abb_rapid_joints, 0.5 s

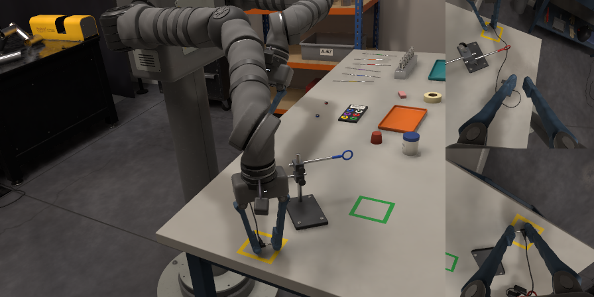R joints 95 -3 117 62 49 82 -32, 614 -487 23, 0 0 -100, -72 -69 0, 23. L joints 88 -1 -90 82 -99 65 -18, 457 -270 152, -8 -59 -81, -98 -11 18, 16. Camera 1012 -1060 617, -56 68 -47, 80 58 -12
T_ROB_R: MoveAbsJ [94.8,-3.1,117.0,62.0,49.1,81.8,-31.8], vmax, fine, tool0;
T_ROB_R: g_MoveTo 22.8;
T_ROB_L: MoveAbsJ [88.1,-1.1,-89.8,82.0,-99.2,64.6,-17.8], vmax, fine, tool0;
T_ROB_L: g_MoveTo 15.6;

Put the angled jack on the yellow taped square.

T_ROB_R: MoveAbsJ [94.3,-3.9,117.4,63.6,50.2,80.6,-32.2], vmax, fine, tool0;
T_ROB_R: g_MoveTo 0.5;
